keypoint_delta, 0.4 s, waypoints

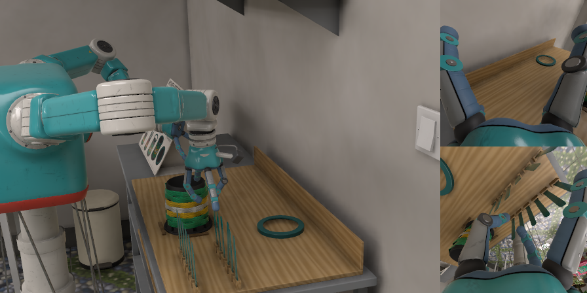R -53 490 1235, 1 100 1, -97 1 -25, 20, tips 0 -17 123, 96 0 108, 0 16 123, -96 0 108. L -81 480 1749, 89 14 -43, -22 -70 -68, 126, tips 0 94 109, 92 0 111, 0 -94 110, -95 0 109. Base. Camera 1492, -1 29 96, 100 4 0

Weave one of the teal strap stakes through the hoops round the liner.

R433525542504500502496500499t500498500i499500501m500503500r500500500 L500500500t500499500i502500499m500500500r501500500 B500500500
